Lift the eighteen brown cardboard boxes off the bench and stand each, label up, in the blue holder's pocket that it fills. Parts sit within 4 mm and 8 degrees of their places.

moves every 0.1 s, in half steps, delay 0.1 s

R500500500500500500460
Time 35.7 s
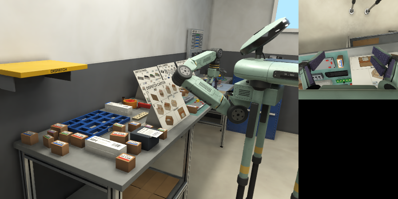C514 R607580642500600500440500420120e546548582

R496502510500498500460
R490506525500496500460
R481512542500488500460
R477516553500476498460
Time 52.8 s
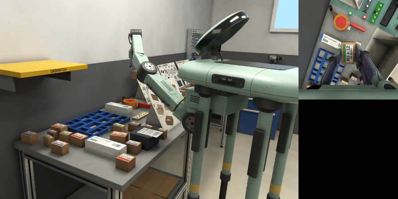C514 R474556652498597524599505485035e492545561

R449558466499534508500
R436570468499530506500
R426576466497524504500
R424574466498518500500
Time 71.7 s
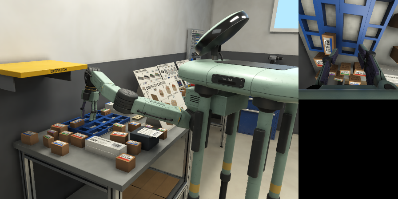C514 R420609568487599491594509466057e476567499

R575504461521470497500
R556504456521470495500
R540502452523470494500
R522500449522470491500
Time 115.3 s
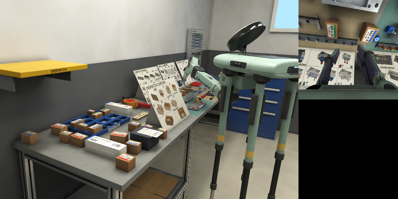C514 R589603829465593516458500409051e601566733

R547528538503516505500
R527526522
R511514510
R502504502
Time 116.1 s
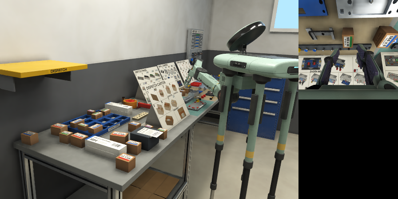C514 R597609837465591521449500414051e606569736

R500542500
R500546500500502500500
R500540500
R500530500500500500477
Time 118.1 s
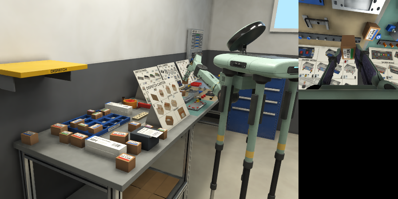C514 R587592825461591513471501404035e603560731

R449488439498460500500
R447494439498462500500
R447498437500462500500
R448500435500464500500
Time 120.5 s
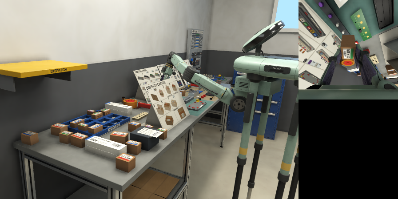C514 R525591724464591482546501411035e571557651

B501497510
B502495521
B501493533
B501490544
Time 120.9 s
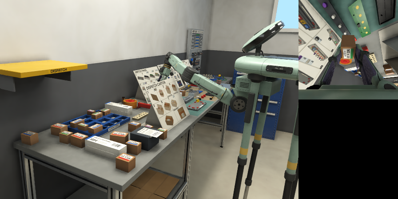C514 R518591717465591479551500414035e568557647

B501488553
B502486561
B502485567
B502483572
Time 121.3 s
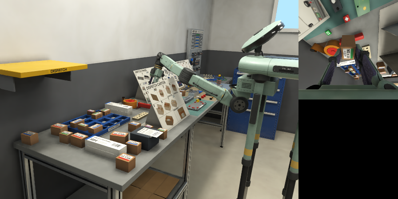C514 R499592690469591473565500424035e561557630

B502483575
B503482578
B503483576
B503483574
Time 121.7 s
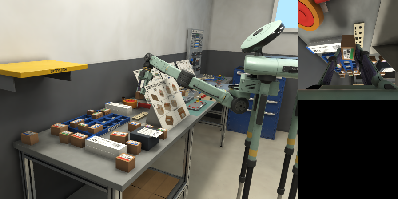C514 R482592651476591467581500441035e556557606

B502484571
B502485566
B502486559
B502488551
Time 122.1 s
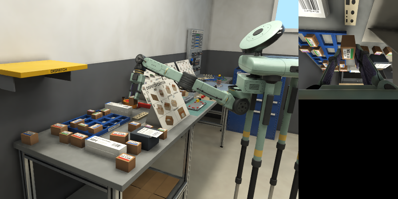C514 R475591614483591463591500459035e556557585

B501491541
B501493532
B500495521
B500498510
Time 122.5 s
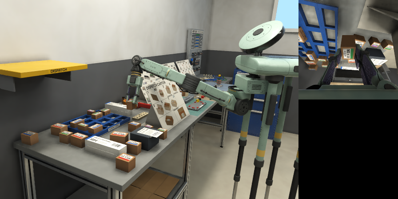C514 R474592596487591462595500468035e558557575

B504502501
B511508495
B520515491
B530522488
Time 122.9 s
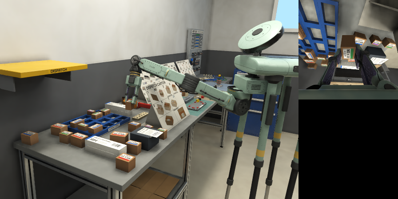C514 R470591595486591461594500467035e553557573

B538527485
B545532482
B549534480
B553537478
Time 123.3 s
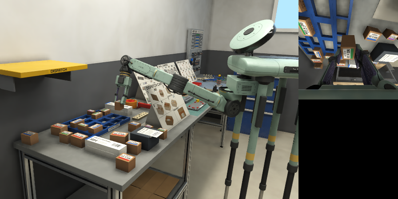C514 R452591593484591462593500462035e534557567

B554538477
B555539477
B553538478
B549535480
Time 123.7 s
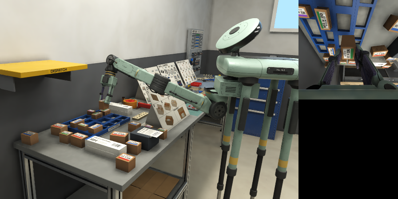C514 R428592593482591464590500456035e508557562

B544531482
B538527484
B530522487
R502498500 B520515491
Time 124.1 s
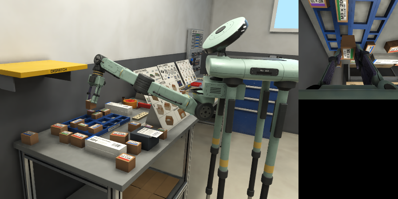C514 R411592594480591464588500452035e490557559

B511508495
hold
hold
hold
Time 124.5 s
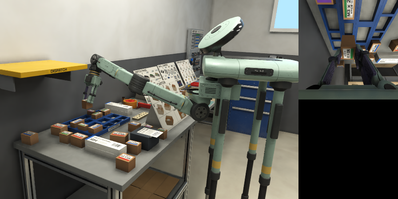C514 R408592595480591465587500451035e487557559

hold
hold
R500512500
R500526500
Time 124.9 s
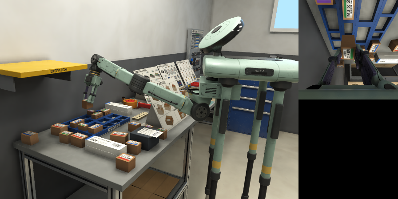C514 R409592595480591465587500451035e487557558

R500542500
R500550500
R500544500
R500530500
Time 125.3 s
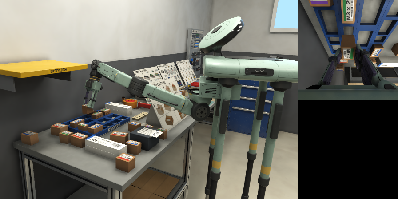C514 R408602595480591464587500451035e486561555

R500514500
hold
hold
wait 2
R500516502
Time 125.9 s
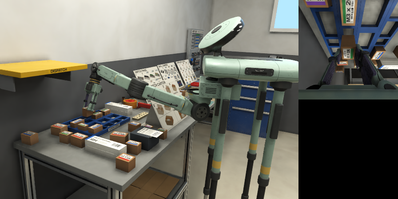C514 R408604595480591465587500451035e485562555

R500534502
R500544500
R500540498
R500532500
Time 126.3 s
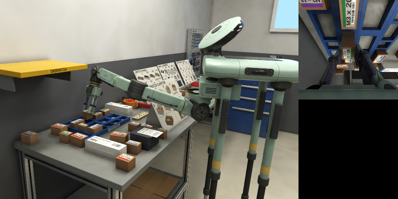C514 R408611595480591464587500451035e484566553

R500528500
R502528500
R500526500
R500516500
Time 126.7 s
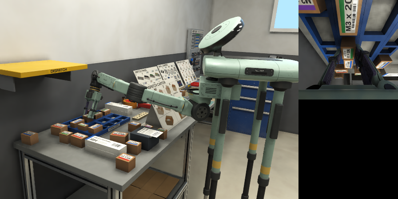C514 R408618595480591464587500451035e484568552

hold
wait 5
R502500500
hold
hold
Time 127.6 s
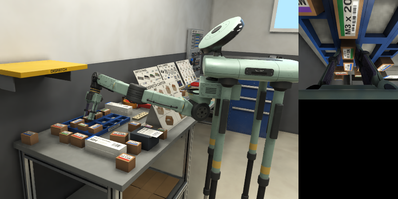C514 R409619595480591464587500451035e484569552

hold
R500502500500500500510
R500502500500500502509
hold
R500498500500500500500
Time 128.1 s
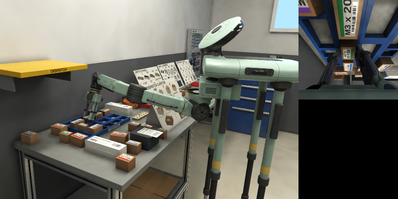C514 R409619595479591464587501451045e484569552

R500486500
R500462500
R509448483500498500525
R525452455502496500500
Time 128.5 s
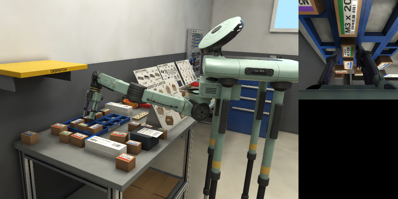C514 R409614595479591464587501451044e485565551

R540468427502490498500
R551480411505482497500
R555490408507472495500
R553496411509466495500
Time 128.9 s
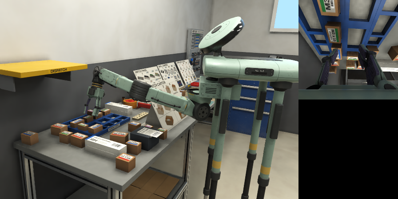C514 R418608579483592465592501460067e492561534

R550498415509462495500
R547500418511462496500e535508435
R547502420511462498500
R547502418511462498500
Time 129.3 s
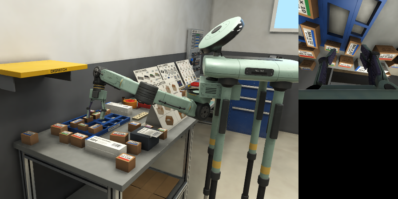C514 R429607561494595469599501486069e501562519

R547500422511462498500
R547500418511460498500
R547502420510462500500
R547500420508462499500e563492447
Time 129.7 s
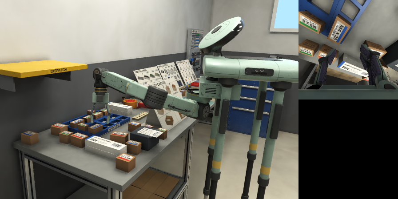C514 R439607544502597476599501514069e512563506

R547500420508462501500e568480454
R545500422510464502500e570486456
R545502422510464504500
R545500420510462504500
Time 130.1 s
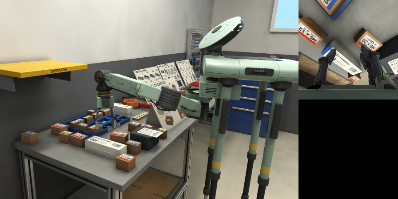C514 R449607527506599484591501541069e527561496

R547500420510462504500
R545500420507462505500
R543500422507462505500
R545500422507464505500
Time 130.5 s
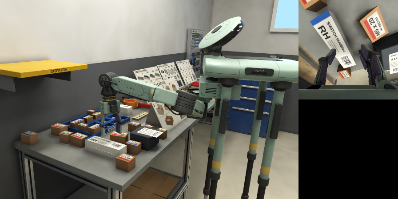C514 R459607510505600492576501565069e542563488

R547500418507464507500
R551500411505466507500
R553502407505472505500
R551504409503480505500
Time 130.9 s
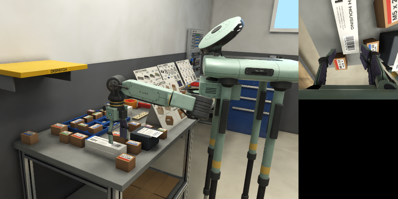C514 R469607492501600499557500582069e558565484

R542508426502488502500
R530510450500494500500
R515508472
R506504489
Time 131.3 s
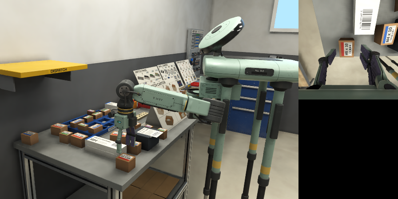C514 R477609478500600500550500587069e566567482

hold
hold
hold
R498514500
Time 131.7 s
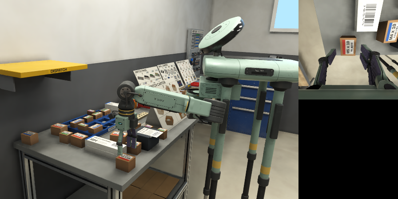C514 R478609477500600500550500587070e566567482

R498528500
R500540500
R500544500
R500538500
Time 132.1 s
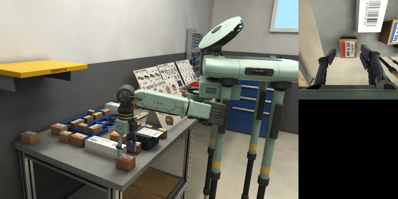C514 R478616477500600500550500587069e566571481

R500530500500500500476
R500516502
R500508502
R500502500
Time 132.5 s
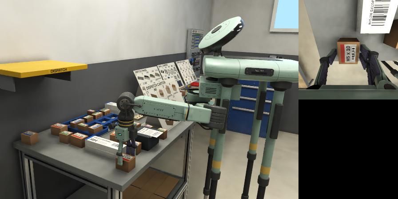C514 R478621477500600500550500587058e567573481

hold
hold
R500484500500500500490
R500464500
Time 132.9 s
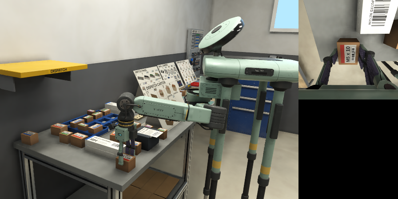C514 R478621477500600500550500587054e567573481

R500436502
R497416508
R487412532500504500500
R478424561498508500500
